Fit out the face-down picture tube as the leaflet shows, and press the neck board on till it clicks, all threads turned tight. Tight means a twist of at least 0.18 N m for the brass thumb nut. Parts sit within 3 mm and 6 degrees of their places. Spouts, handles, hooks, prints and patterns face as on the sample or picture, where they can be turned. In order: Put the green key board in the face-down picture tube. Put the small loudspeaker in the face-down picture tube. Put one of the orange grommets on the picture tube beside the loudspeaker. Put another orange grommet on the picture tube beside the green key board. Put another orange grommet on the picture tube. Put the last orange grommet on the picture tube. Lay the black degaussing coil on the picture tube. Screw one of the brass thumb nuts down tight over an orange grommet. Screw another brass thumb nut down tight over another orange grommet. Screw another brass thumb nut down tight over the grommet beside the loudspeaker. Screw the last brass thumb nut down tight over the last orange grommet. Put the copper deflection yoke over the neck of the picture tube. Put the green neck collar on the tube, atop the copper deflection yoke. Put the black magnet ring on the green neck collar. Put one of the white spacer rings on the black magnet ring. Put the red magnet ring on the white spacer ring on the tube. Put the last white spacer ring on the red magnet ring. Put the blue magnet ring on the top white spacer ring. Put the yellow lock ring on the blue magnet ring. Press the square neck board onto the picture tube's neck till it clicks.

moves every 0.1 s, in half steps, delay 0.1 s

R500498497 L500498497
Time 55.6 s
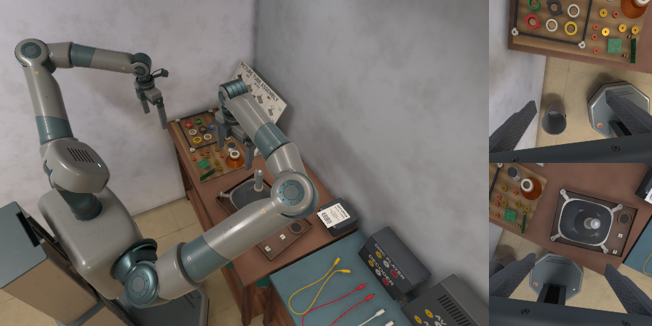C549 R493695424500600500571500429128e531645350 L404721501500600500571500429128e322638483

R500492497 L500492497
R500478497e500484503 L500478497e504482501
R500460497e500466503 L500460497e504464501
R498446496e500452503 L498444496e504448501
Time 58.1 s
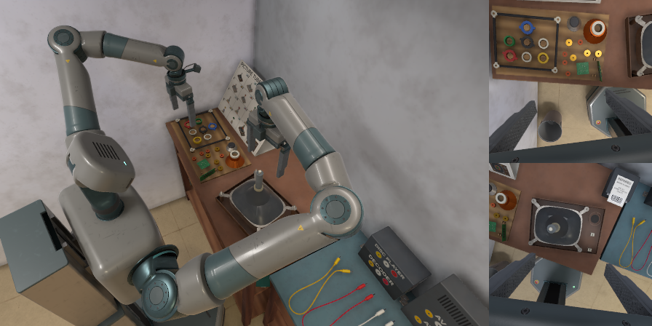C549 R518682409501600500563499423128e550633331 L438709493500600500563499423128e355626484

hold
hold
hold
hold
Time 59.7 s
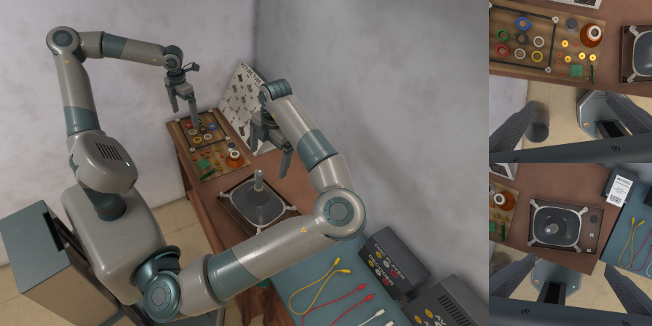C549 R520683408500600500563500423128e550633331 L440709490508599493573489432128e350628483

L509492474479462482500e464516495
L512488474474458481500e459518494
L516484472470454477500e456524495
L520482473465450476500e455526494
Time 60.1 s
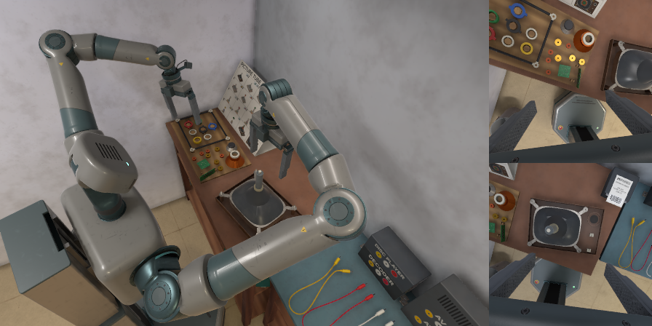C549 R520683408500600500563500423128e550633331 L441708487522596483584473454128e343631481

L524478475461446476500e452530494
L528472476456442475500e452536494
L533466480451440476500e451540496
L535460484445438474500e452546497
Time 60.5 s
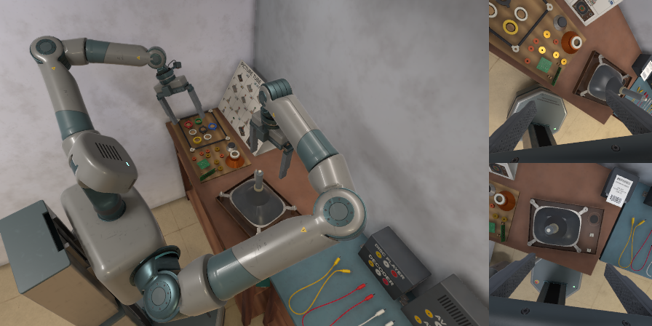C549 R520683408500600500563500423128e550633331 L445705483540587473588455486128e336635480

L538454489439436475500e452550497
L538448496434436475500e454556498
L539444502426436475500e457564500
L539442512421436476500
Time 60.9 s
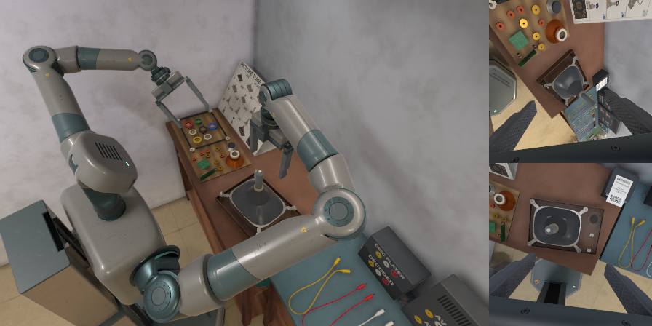C549 R520683408500600500563500423128e550634331 L452698481565568465576447537128e327643479

L538440519414438475500
L537440528410440477500
L535444536403444480500
L534450545397448481500e483584512
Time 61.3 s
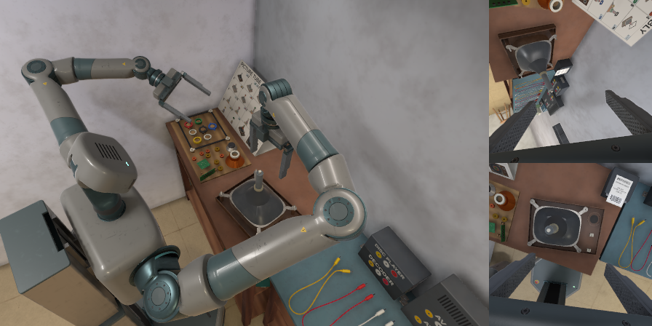C549 R520683408500600500563500423128e551634331 L458688485586539467546470584128e320655479

L533458550392452481500e492592517
L532470554388456483500e498596519
L534482555384460485500e507588520
L538496553381466489500e521584526
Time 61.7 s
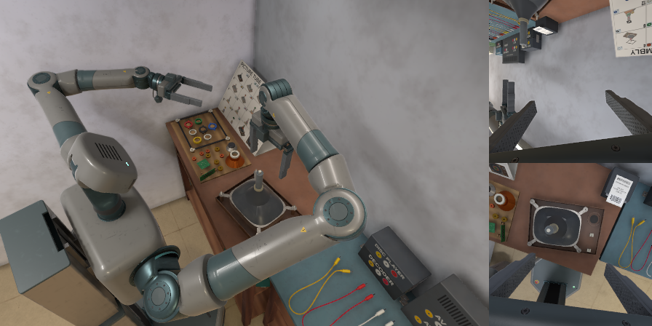C549 R520683408500600500563500422128e551634331 L464680494597511480517528595128e318669481

L544512548379470492500e527580528
L549528541378474496500e536580529
Re500502503 L553544532378478499500e543572530
L556556522380480503500e548562533
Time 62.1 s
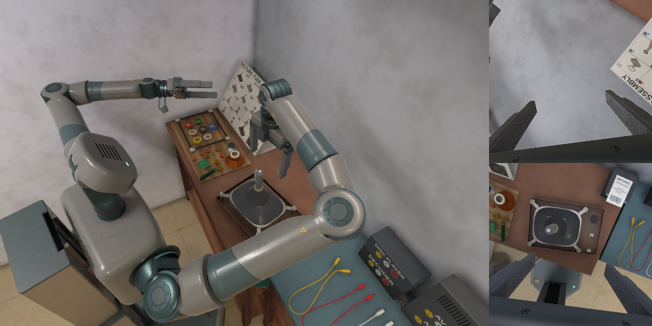C549 R520683408500600500563500423128e550634331 L472682503600497497505585553128e322683486

L562570507377482508500
L569584491376484512500
L566592479385486517500e569536534
L561598468393486523500
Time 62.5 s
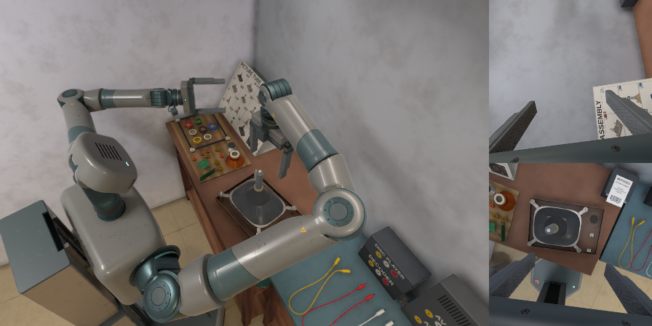C549 R520683408500600500563500423128e550634331 L484695506599504509498597474128e334695492

L555602456397486528500e573514532
L548606446403484533500e574510531
L540606440410482537500e573502529
L528604436417480541500e574492528
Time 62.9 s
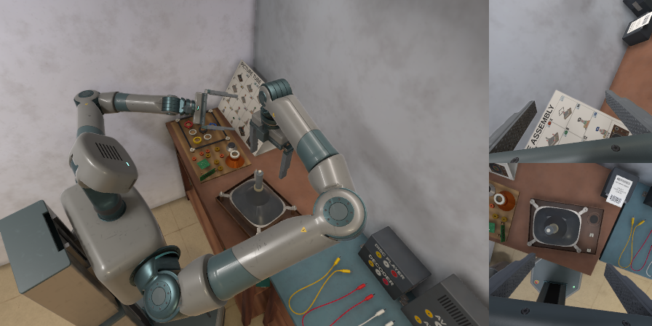C549 R520683408500600500563500423128e550633331 L494714499596527509490562422128e346698498

L517602433423480543500e571486525
L506598432431478546500e572478524
L493592432437476548500e570478520
L482586434445472551500e570470520
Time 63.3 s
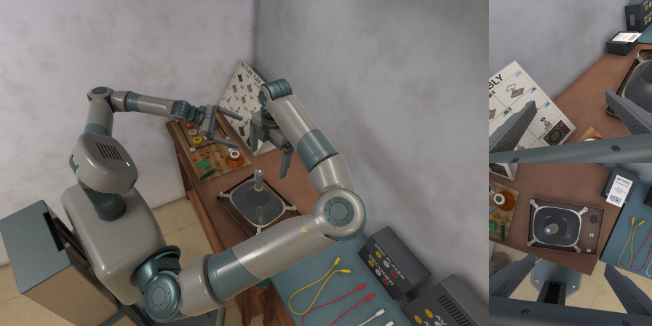C549 R520683408500600500563500423128e550634331 L497730489587549503490522403128e354696501

L471578438452472551500e568468516
L462572444459470552500e564460515
L453562450465470551500e559460511
L445556457470470550500e558460509
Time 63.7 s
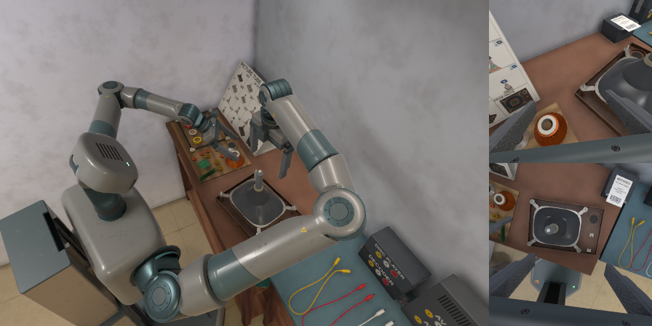C549 R520683408500600500563500422128e550634331 L492746477565575496509487401128e367688504

Re500500503 L440546463476470549500e552458507
L438538469483470547500e552456504
L435530477486470545500e549456501
L436522482490472543500e544458501
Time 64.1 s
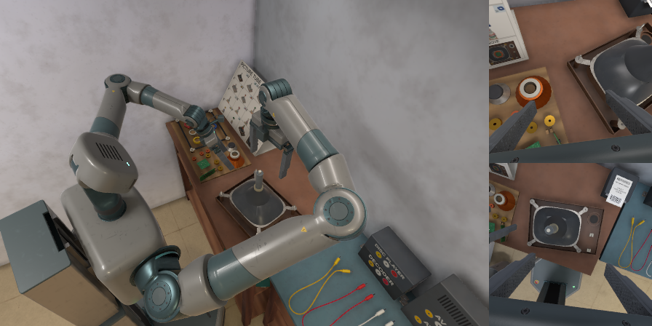C549 R520683408500600500563500422128e550633331 L483754472545589494529479407128e373683505

L437514488494472541500e543460500
L440512490498474536500e538464499
L443506493500476533500e534466498
L448502496501478528500e527468498
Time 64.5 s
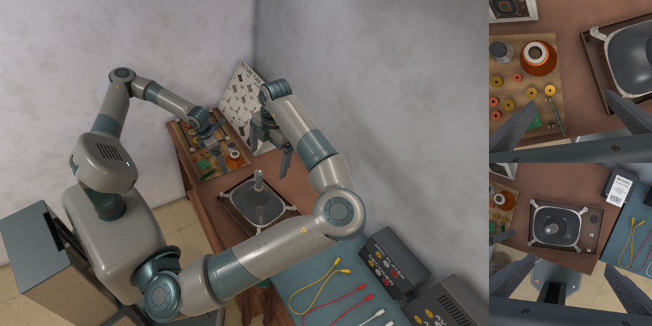C549 R520683408500600500563500423128e550633331 L472757470523597496550484415128e379676505

L451500499501480526500e522472497
L458498499502484521500e517474498
L466496499501486518500e514478498
L473494500502488514500e518482496
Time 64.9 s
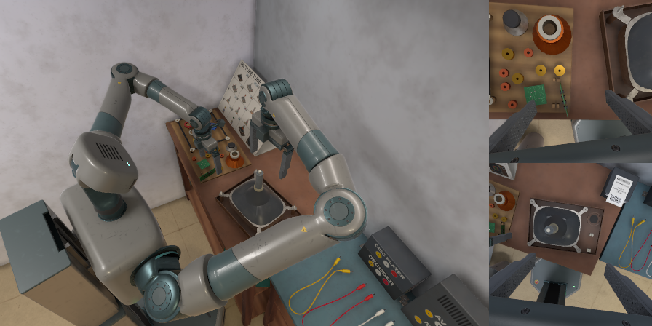C549 R520683408500600500563500423128e550633331 L463758470507600498562494422128e383669504

L478496499503492512500
L486496499
L491498498502498504500
hold
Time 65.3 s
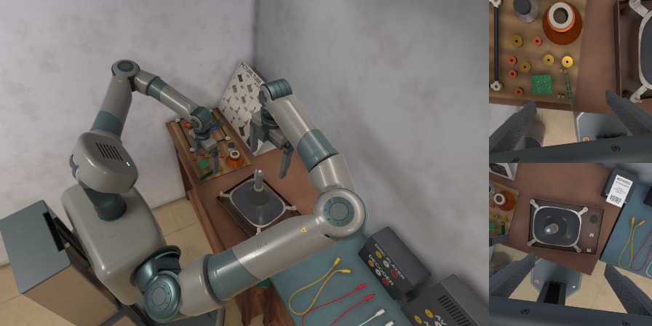C549 R520683408500600500563500422128e550633331 L459758470501600500566499425128e384668504

hold
L500498497
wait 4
L498496496
hold
hold
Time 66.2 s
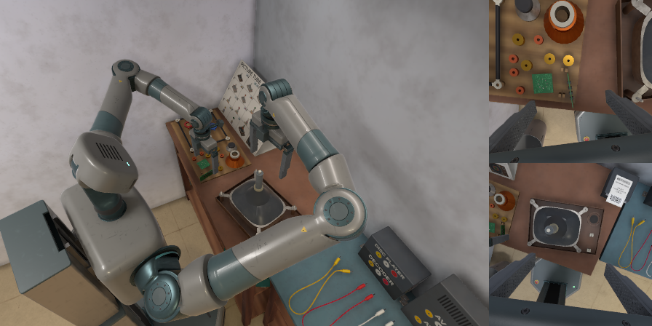C549 R520683408500600500563500423128e550633331 L459758470500600500567500425128e385668504

hold
R502500484 L500510497500500500460
R506502465 L500526497500500500460
R512504437 L500548497500500500460
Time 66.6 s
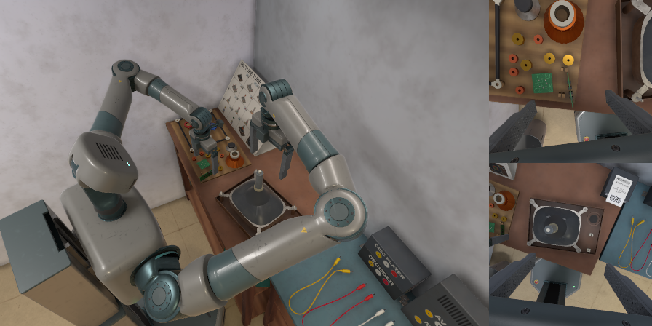C549 R520683407500600500563500423128e550633330 L459758470500600500567500425128e384668504

R519508412 L501562496
R521510391 L502558497
R523512380e523522390 L501544496500500500460
R523512375e517524383 L500524497500500500460
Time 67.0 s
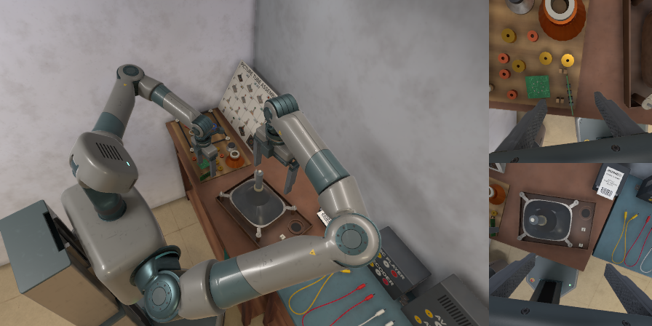C549 R523685392500600500563500423128e554636318 L459768469500600500567500425073e387673505

R525512374e514528381 L500510497500500500460
R525512374e509534382 L498502499500500500471
R526512375e504538381
R525512376e499544382
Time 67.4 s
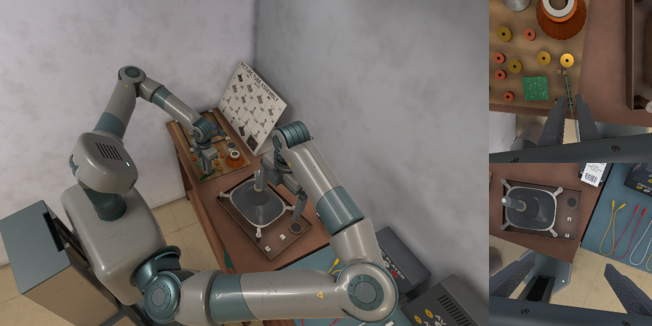C549 R528687370500600500563500423128e557640296 L459771469500600500567500425019e387675505

R525512376e491546381
R523512375e485548384
R523512375e479552384
R523512375e472554384
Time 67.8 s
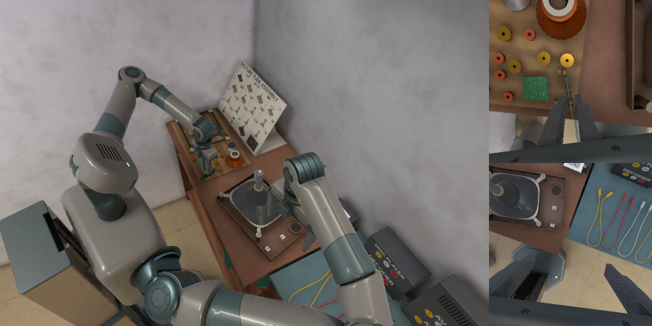C549 R533690346500600501563500423128e555651269 L459771469500600500567500425019e387675505

R524512378
R522510384
R521510396 L498498499
R515508419
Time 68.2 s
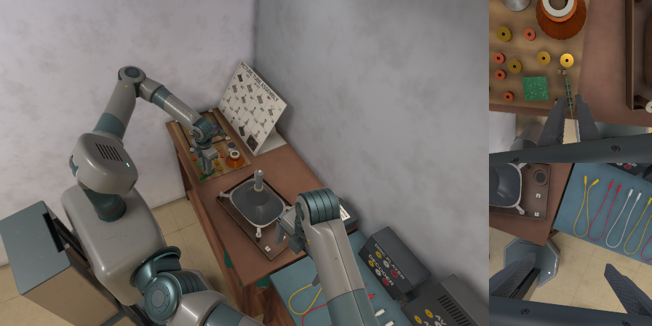C549 R537692326500600501563501423128e548661250 L459771469500600500567500425019e387675505

R509504444
R504500471
hold
hold
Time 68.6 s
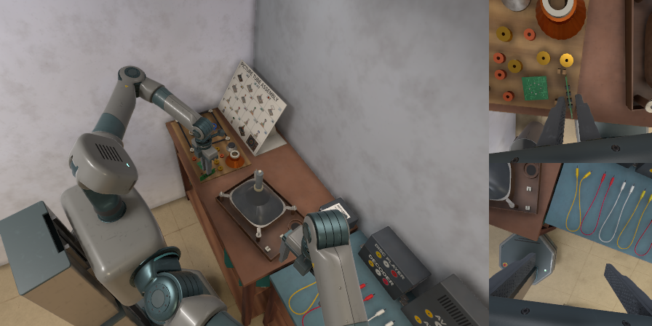C549 R539693318500600500563500423128e545665244 L459771469500600500567500425019e387675505

hold
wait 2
R496498499 L497498500
R494496498
hold
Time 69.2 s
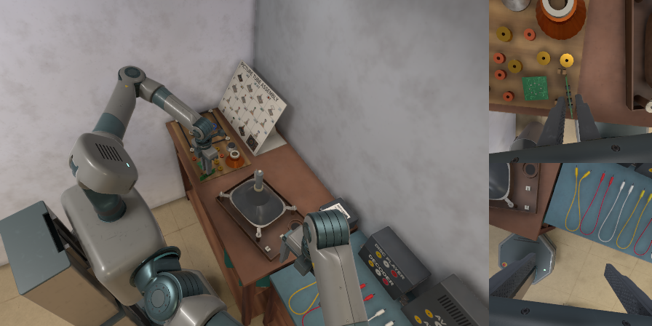C549 R539693318500600500563500422128e545665244 L459771469500600500567500425019e387675505

hold
hold
hold
L499514502
L498528503501500498500e507510500
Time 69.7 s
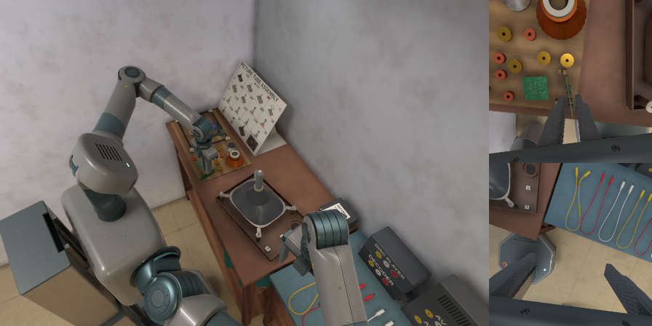C549 R539693318500600500563500423128e545665244 L459771469500600500567500425019e387675505

L496536502
L497530500
L498520499
hold
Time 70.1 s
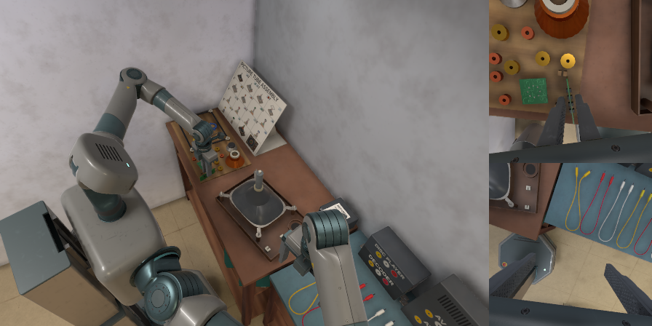C549 R539693318500600500563500422128e545665244 L459776470500600500567500425019e388677505

hold
hold
L497498500500500500487
hold
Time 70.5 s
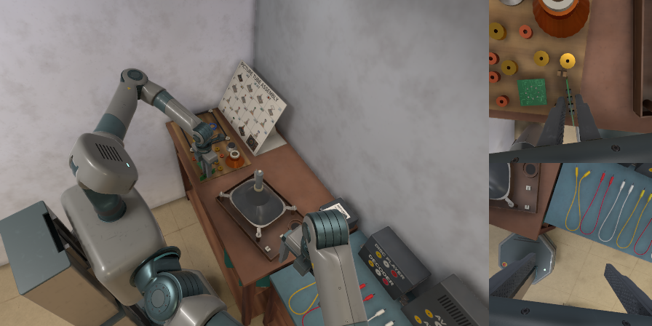C549 R539693318500600500563500423128e545665244 L459777470500600500567500425019e388678505

hold
hold
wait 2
L500486500
L500472497
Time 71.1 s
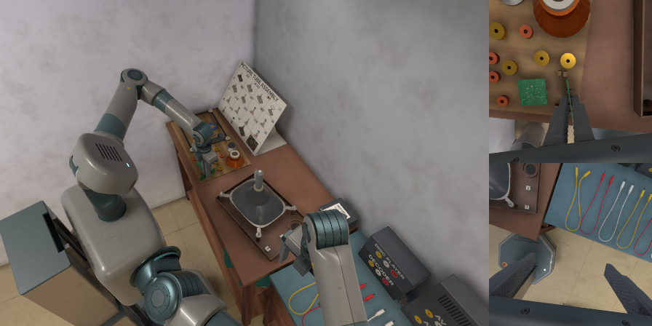C549 R539693318500600500563500423128e545665244 L459777470500600500567500425009e388678505

L505454486
L511442468
L526434442
L537430418e574452488
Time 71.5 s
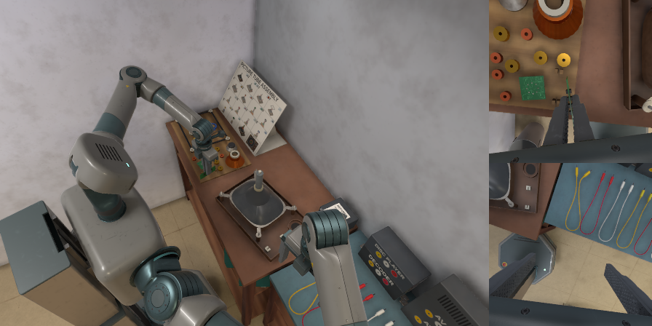C549 R538693318500600500563500423128e545665244 L460769467500600500567500425009e389675505

L547432400
L553434392500502500500
L555442389
L558446389
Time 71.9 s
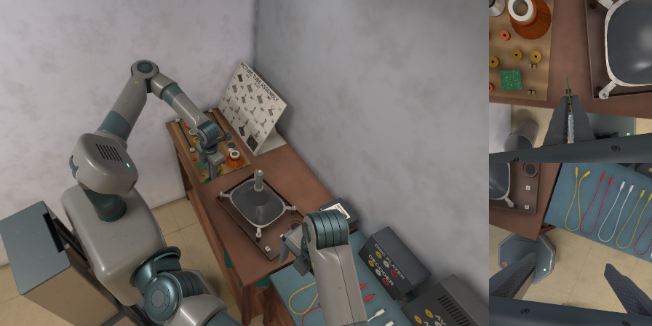C549 R539693318500600500563500422128e545665244 L470756447500600501566501425009e409665501

L564452388e623462452
L567454387e622460444
L570460390497502500500e621466435
L574466391e617474430
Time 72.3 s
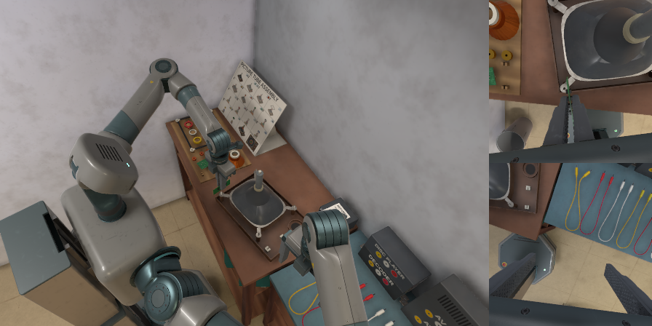C549 R539693318500600500563500423128e545665244 L480749430500600501566501425009e425659494

L577472393
L581478395
L585486396
L590496400500502497500
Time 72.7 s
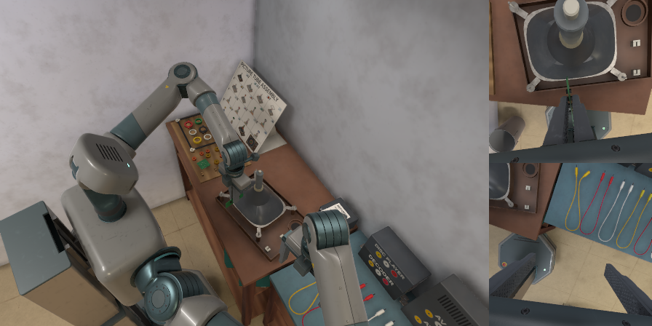C549 R539693318500600500563500423128e545665244 L496745409499600500565501424009e450655477

L593506405e597510407
L596518412
L599534421
L601548431
